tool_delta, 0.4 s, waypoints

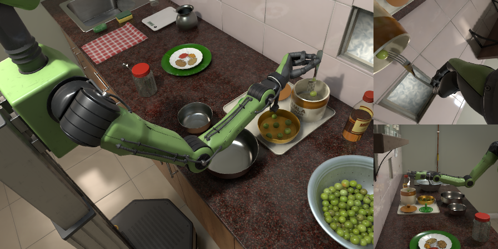R 332 641 764, 98 -18 1, -1 -3 100, 0, tips 11 41 123, 24 49 124, 8 52 127, -10 38 59. Base. Camera 894, -11 76 64, 99 15 0

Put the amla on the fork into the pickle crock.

R567488484499500494500t508530485i496488494m496483490r500500500 B500500500
